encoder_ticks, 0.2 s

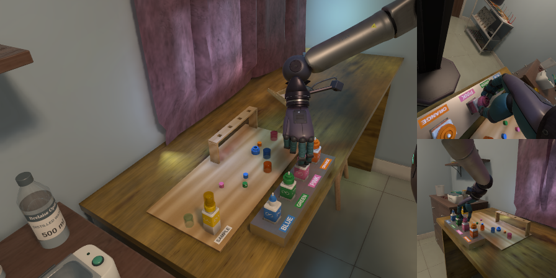R joints 65 83 66 102 133 -67 79, 400 -42 105, 0 0 -100, -48 88 0, 20, tips 15 27 124, 24 62 125, 6 62 125, -10 43 56, -22 42 51. Torso joints 761. Base. Camera 157 647 635, 54 -65 -54, -81 -59 -9
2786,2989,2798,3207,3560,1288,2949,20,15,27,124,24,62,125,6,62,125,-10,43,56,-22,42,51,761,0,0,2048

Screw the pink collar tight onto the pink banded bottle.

2764,2996,2800,3189,3553,1245,2892,21,15,25,124,24,64,125,6,64,125,-10,43,56,-21,41,51,761,0,0,2048
